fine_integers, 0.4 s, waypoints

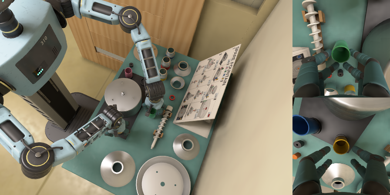R 436 -61 77, 0 2 -100, 86 50 1, 50, tips 19 -33 131, 19 33 131, -19 32 131, -19 -32 131. L 543 121 68, 0 0 -100, -100 1 0, 34, tips 19 24 131, 19 -26 131, -19 -12 128, -19 12 127. Base. Camera 672 -285 1143, -16 38 -91, 91 42 1
43628,-6142,7669,-15645,-27177,-302,5019,1857,-3313,13118,1857,3326,13095,-1857,3241,13078,-1857,-3220,13074,54342,12085,6807,-22121,22275,-68,3387,1862,2411,13075,1857,-2596,13092,-1857,-1232,12796,-1857,1169,12738,0,0,0

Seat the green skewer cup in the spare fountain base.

49052,-13263,11043,-16177,-28146,-4039,2723,1857,-2314,13125,1857,2379,13103,-1857,2348,13084,-1857,-2317,13081,53351,21610,11009,-20878,23453,-35,1942,1861,1505,12866,1857,-1171,12679,-1857,-1261,12793,-1857,1097,12779,0,24,-2
